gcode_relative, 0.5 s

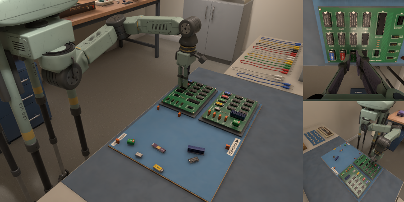R 620 312 62, 0 0 -100, -17 -99 0, 15. Base. Camera 877 -584 585, -35 75 -56, 90 43 1

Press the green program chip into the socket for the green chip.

G91 G1 X0.3 Y0.8 Z-10.5 A0.0 B0.0 C0.0 S0.0
